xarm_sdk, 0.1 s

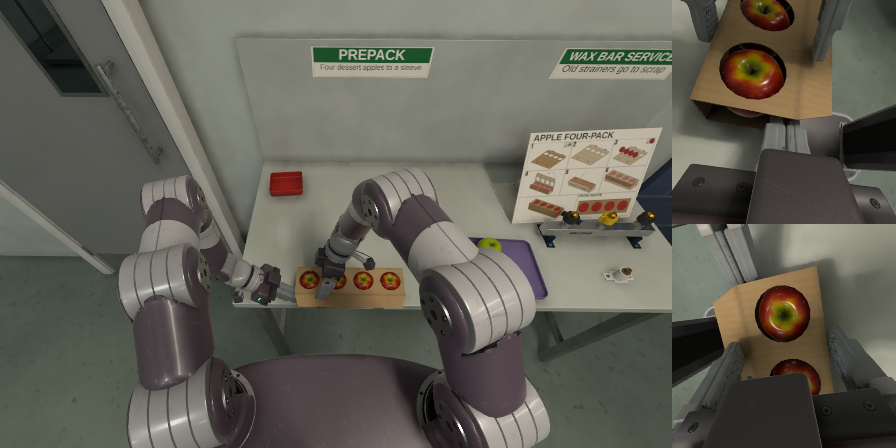R 402 40 66, -12 33 -93, 99 -2 -13, 94. L 368 115 29, -8 -77 -64, -100 2 10, 5. Base. Head 0 53. Camera 16 1 843, 60 0 -80, 0 -100 0
right.set_servo_cartesian([402.3, 40.0, 66.0, -171.9, -19.3, 86.3])
right.set_gripper_position(847)
left.set_servo_cartesian([367.8, 115.0, 28.9, 171.3, -49.9, -84.3])
left.set_gripper_position(44)
base.move(0.0, 0.0, 0.0)
head.move(0.1, 53.2)

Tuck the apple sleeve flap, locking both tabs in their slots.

right.set_servo_cartesian([401.1, 39.7, 62.4, -172.7, -19.2, 86.6])
right.set_gripper_position(850)
left.set_servo_cartesian([368.2, 118.7, 29.0, 171.1, -49.9, -84.2])
left.set_gripper_position(66)
base.move(0.0, 0.1, 0.0)
head.move(0.0, 53.1)
